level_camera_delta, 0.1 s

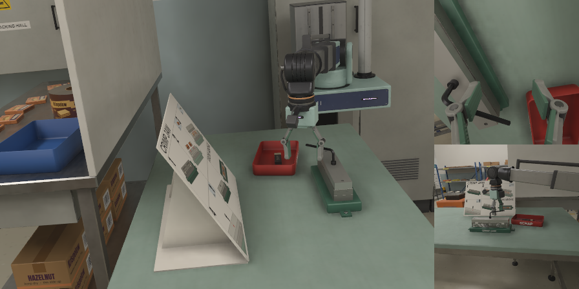R 179 465 1165, 0 100 0, -93 0 36, 70. Base. Camera 557, -3 34 94, 100 9 0

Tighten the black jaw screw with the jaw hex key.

R550500514500497500500 B500500500
